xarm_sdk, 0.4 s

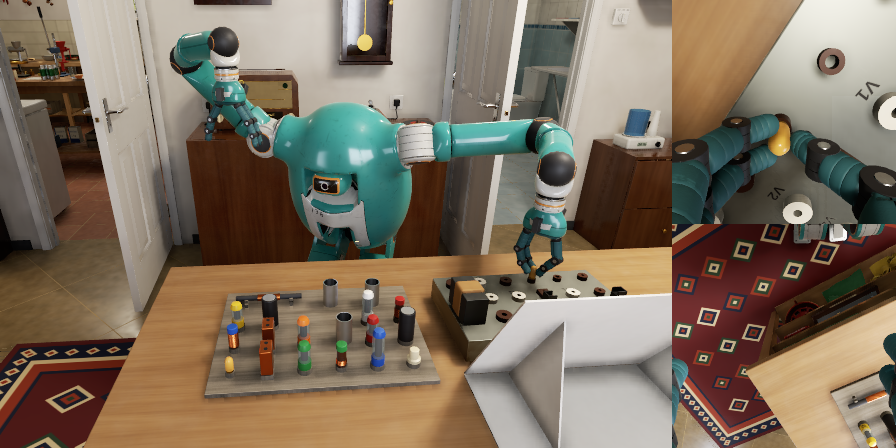R 301 -219 314, 0 0 -100, 0 100 0, 126, tips 0 -75 146, 12 74 147, -12 74 147. L 331 562 88, 0 0 -100, 52 85 -1, 7, tips 0 12 146, 12 -12 147, -12 -12 147. Base. Camera 1334 443 610, -86 -31 -41, -34 94 0
right.set_servo_cartesian([300.9, -218.6, 314.4, 180.0, 0.1, 180.0])
right.set_gripper_position(850)
right.move_thumb(0.0, -74.9, 145.6)
right.move_index(11.5, 73.6, 146.7)
right.move_middle(-11.5, 73.6, 146.7)
left.set_servo_cartesian([330.7, 562.5, 88.4, -179.7, -0.1, 148.5])
left.set_gripper_position(44)
left.move_thumb(0.0, 12.0, 146.1)
left.move_index(11.5, -11.5, 147.1)
left.move_middle(-11.5, -11.8, 147.1)
base.move(0.0, 0.0, 0.0)

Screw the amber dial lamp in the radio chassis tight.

right.set_servo_cartesian([301.0, -218.5, 314.4, 180.0, 0.1, 180.0])
left.set_servo_cartesian([332.1, 561.6, 87.6, -179.7, 0.0, 111.4])
left.set_gripper_position(0)
left.move_thumb(0.0, 1.7, 139.9)
left.move_index(11.5, -4.4, 142.9)
left.move_middle(-11.5, -1.9, 143.5)
